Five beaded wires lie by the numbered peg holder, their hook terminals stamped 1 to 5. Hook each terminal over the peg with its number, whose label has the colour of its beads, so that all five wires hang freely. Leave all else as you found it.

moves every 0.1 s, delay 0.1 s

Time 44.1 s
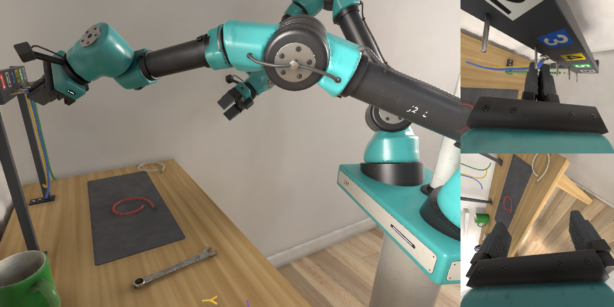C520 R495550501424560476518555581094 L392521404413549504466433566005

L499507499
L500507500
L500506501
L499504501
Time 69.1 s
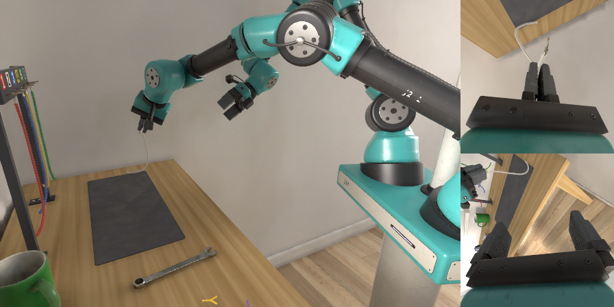C520 R495550501424560476518556581094 L432552457451580535414450494005

L490471455486507510500
L490473454486507510500
L490473454486507510500
L489474454487506510500
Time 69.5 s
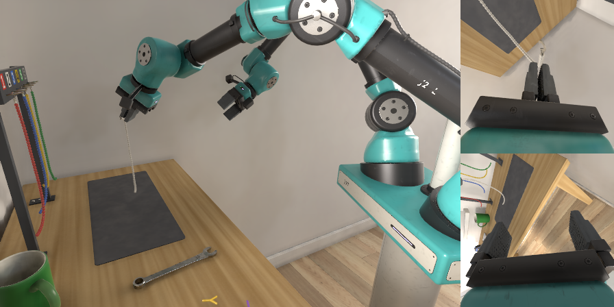C520 R495550501424560476518556581094 L428539437442578523423438516005

L488475453486506510500
L488477455486506510500
L487479457486506510500
L486480458485506509500
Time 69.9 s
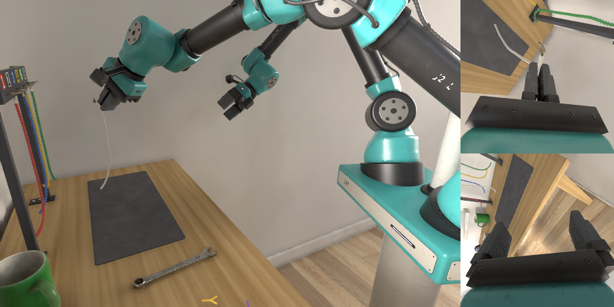C520 R495550501424560476518556581094 L423528417432572513435433537005

L486480462485506509500
L486481464485506509500
L487485470486506508500
L487488475487506507500
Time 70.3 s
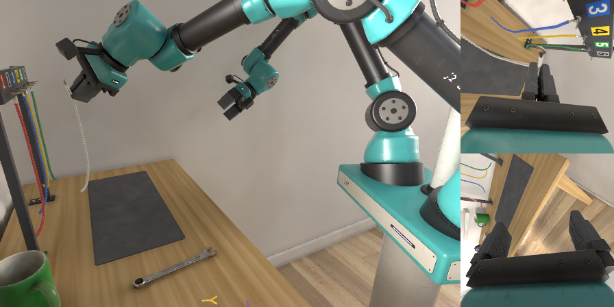C520 R495550501424560476518556581094 L417520400424565504449437558005

L488489480488505506500
L490491485490504505500
L491492488492503505500
L491494490494502504500
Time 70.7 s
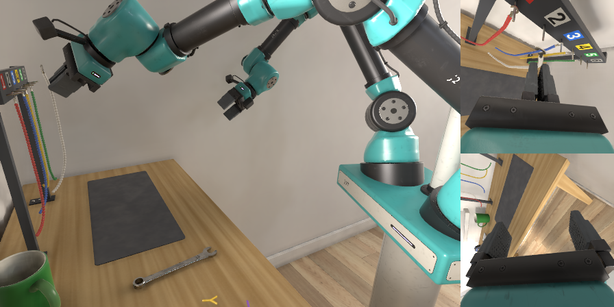C520 R495550501424560476518556581094 L412515392419559499458444571005

L492496493496501503500
L494497496
L496498498500500501500
hold
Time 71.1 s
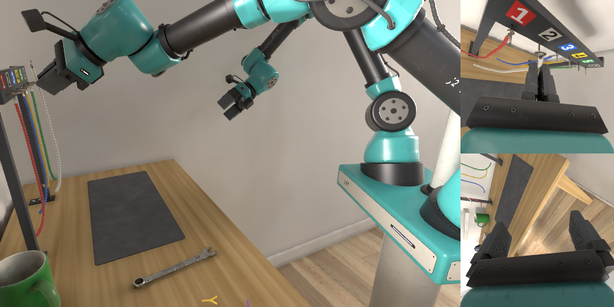C520 R495550501424560476518556581094 L409513389417555497461446575005

hold
hold
hold
hold
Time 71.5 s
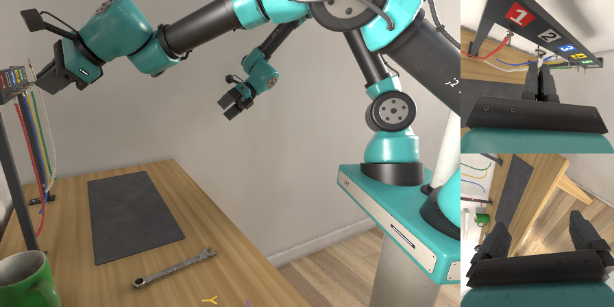C520 R495550501424560476518556581094 L409513389417555497462446575005

hold
hold
hold
hold
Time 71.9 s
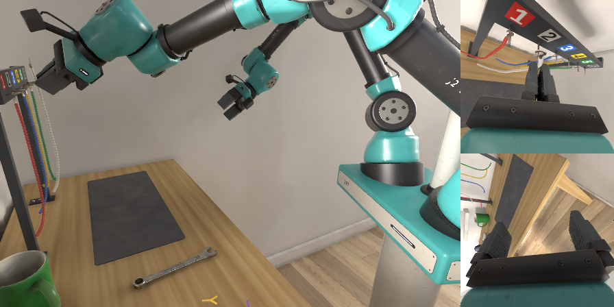C520 R495550501424560476518556581094 L409513389417555497462446575005

hold
hold
hold
hold
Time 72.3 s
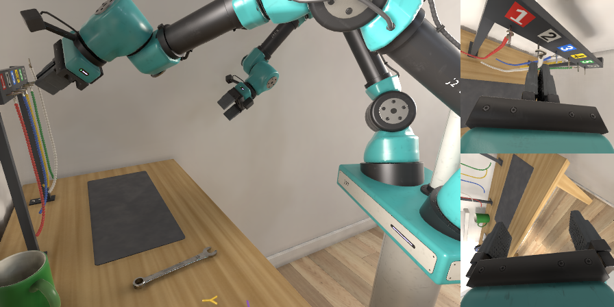C520 R495550501424560476518556581094 L409513389417555497462446575005

hold
hold
hold
hold
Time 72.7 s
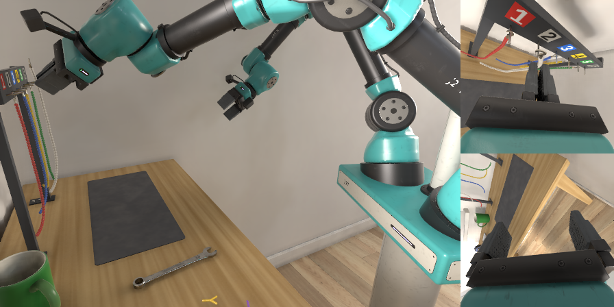C520 R495550501424560476518556581094 L409513389417555497462446575005

hold
hold
L497504504
L494509508
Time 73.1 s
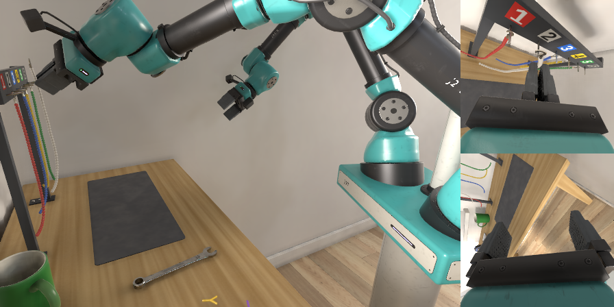C520 R495550501424560476518556581094 L409514389417555497462446575005

L488515512
L483518513
L481518510
L481512502
